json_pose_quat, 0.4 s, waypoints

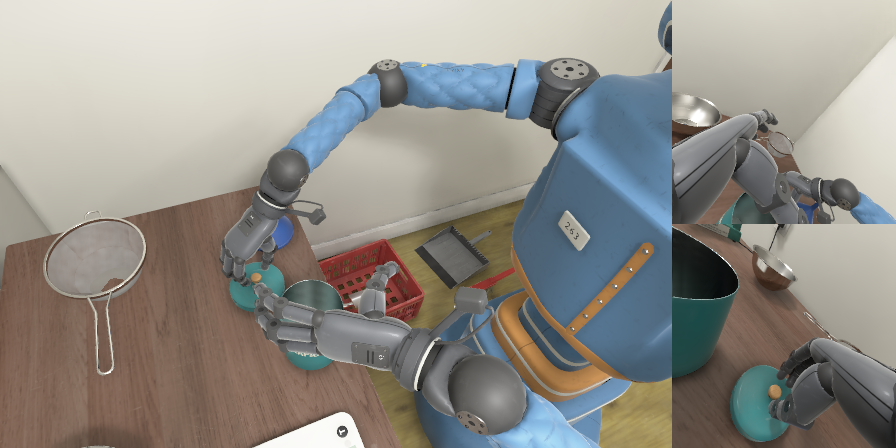R 700 -257 809, 0 -1 -100, 95 32 0, 29, tips 17 23 123, 26 70 125, 6 68 125, -14 62 121. L 636 -45 1052, -8 -96 -26, -100 9 0, 96, tips 17 37 107, 32 -130 106, 6 -131 108, -21 -131 104. Camera 749 224 1491, -27 -60 -76, -93 37 4
{"right": {"position": [0.700, -0.257, 0.809], "rotation": [0.003, 0.583, 0.812, -0.002], "gripper": 0.029, "thumb": [0.017, 0.023, 0.123], "index": [0.026, 0.070, 0.125], "middle": [0.006, 0.068, 0.125], "ring": [-0.014, 0.062, 0.121]}, "left": {"position": [0.636, -0.045, 1.052], "rotation": [0.447, 0.536, -0.586, 0.411], "gripper": 0.096, "thumb": [0.017, 0.037, 0.107], "index": [0.032, -0.130, 0.106], "middle": [0.006, -0.131, 0.108], "ring": [-0.021, -0.131, 0.104]}}

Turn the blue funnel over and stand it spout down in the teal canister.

{"right": {"position": [0.666, -0.333, 0.905], "rotation": [-0.001, 0.627, 0.779, 0.000], "gripper": 0.048, "thumb": [0.017, 0.015, 0.123], "index": [0.026, 0.079, 0.125], "middle": [0.006, 0.079, 0.124], "ring": [-0.016, 0.079, 0.121]}, "left": {"thumb": [0.017, 0.037, 0.106], "index": [0.032, -0.130, 0.107], "ring": [-0.021, -0.130, 0.104]}}
